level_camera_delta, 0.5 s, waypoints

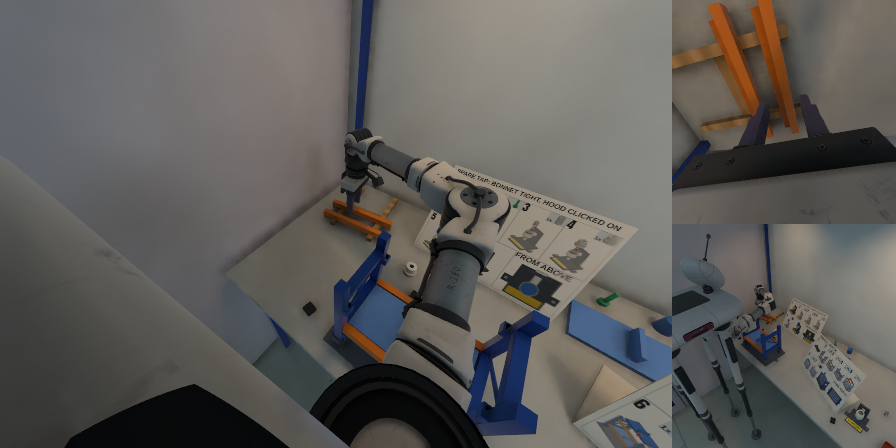R 62 512 597, -1 100 0, -53 -1 -85, 42. Base. Head 32 46. Camera 641, 0 72 70, 100 0 0

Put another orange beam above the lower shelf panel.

R500513500500500500500 B500500500
